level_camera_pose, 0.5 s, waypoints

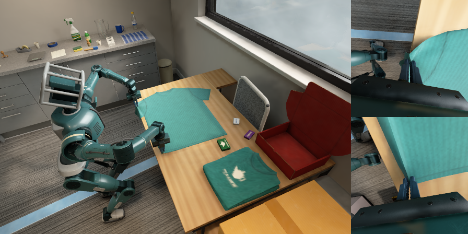R -163 1012 810, 0 100 0, 95 0 30, 6. L -401 1010 1287, 0 100 1, 95 0 31, 5. Base. Camera 1820, -5 67 74, 100 8 0
R459753452500600500595500530006 L400753572500600501595500531005 B500500500

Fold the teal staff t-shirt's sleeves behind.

R449752449500600500595500530007 L390752569500600501595500531007
